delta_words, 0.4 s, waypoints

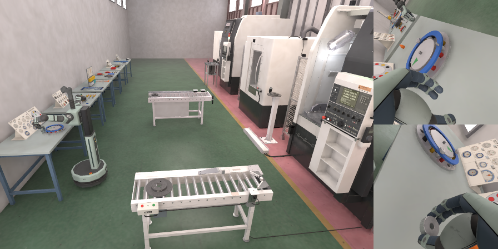R -1945 1378 3428, 0 100 0, -43 0 -90, 23, tips 13 22 104, 20 58 106, 5 57 105, -8 34 48. L -1950 1336 2652, 0 100 0, 13 0 -99, 35, tips 12 -16 104, 20 -63 105, 5 -63 105, -8 -34 55. Base. Camera 2307, 1 41 91, 100 -1 0

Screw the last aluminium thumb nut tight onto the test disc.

R right 4 up 17 near 110 ccw 27 close 15t502521493i498488497m500490497r500501499 L left 1 near 1t500501500i500500499m500500499r500500500 B500500500
